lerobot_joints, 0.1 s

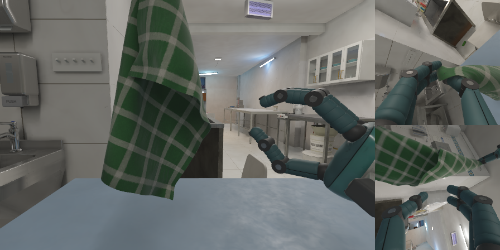R joints 27 61 -44 121 71 27 -24, 459 -113 1084, 62 69 38, -36 -19 91, 34, tips 0 -26 146, 12 25 147, -12 25 147. L joints 117 40 -49 89 46 -110 93, 551 78 1410, 88 18 -43, -29 -52 -81, 0, tips 0 7 146, 12 0 147, -12 -3 146. Torso joints 487. Base. Head 0 7. Camera 201 0 1107, 99 0 -12, 0 -100 0
{"right_j1.pos": 27.3, "right_j2.pos": 60.9, "right_j3.pos": -43.7, "right_j4.pos": 120.7, "right_j5.pos": 71.0, "right_j6.pos": 26.9, "right_j7.pos": -24.2, "right_grip.pos": 27, "right_thumb_x.pos": 0.0, "right_thumb_y.pos": -26.3, "right_thumb_z.pos": 145.8, "right_index_x.pos": 11.5, "right_index_y.pos": 25.1, "right_index_z.pos": 146.8, "right_middle_x.pos": -11.5, "right_middle_y.pos": 25.3, "right_middle_z.pos": 146.7, "left_j1.pos": 116.7, "left_j2.pos": 39.8, "left_j3.pos": -48.9, "left_j4.pos": 88.9, "left_j5.pos": 46.3, "left_j6.pos": -109.5, "left_j7.pos": 92.9, "left_grip.pos": 0, "left_thumb_x.pos": 0.0, "left_thumb_y.pos": 6.9, "left_thumb_z.pos": 146.0, "left_index_x.pos": 11.5, "left_index_y.pos": -0.4, "left_index_z.pos": 146.8, "left_middle_x.pos": -11.5, "left_middle_y.pos": -3.4, "left_middle_z.pos": 146.1, "t1.pos": 487.1, "forward.pos": 0.0, "left.pos": 0.0, "turn_left.pos": 0.0, "pan.pos": 0.0, "tilt.pos": 6.8}

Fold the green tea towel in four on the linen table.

{"right_j1.pos": 24.9, "right_j2.pos": 58.0, "right_j3.pos": -42.1, "right_j4.pos": 120.5, "right_j5.pos": 69.3, "right_j6.pos": 27.2, "right_j7.pos": -33.6, "right_grip.pos": 27, "right_thumb_x.pos": 0.0, "right_thumb_y.pos": -26.4, "right_thumb_z.pos": 145.7, "right_index_x.pos": 11.5, "right_index_y.pos": 25.2, "right_index_z.pos": 146.7, "right_middle_x.pos": -11.5, "right_middle_y.pos": 25.4, "right_middle_z.pos": 146.7, "left_j1.pos": 118.5, "left_j2.pos": 38.7, "left_j3.pos": -51.5, "left_j4.pos": 87.2, "left_j5.pos": 45.8, "left_j6.pos": -111.0, "left_j7.pos": 95.4, "left_grip.pos": 0, "left_thumb_x.pos": 0.0, "left_thumb_y.pos": -19.7, "left_thumb_z.pos": 129.7, "left_index_x.pos": 11.5, "left_index_y.pos": 19.5, "left_index_z.pos": 135.2, "left_middle_x.pos": -11.5, "left_middle_y.pos": 16.6, "left_middle_z.pos": 136.0, "t1.pos": 488.4, "forward.pos": -0.2, "left.pos": 0.0, "turn_left.pos": 0.0, "pan.pos": -0.1, "tilt.pos": 6.9}
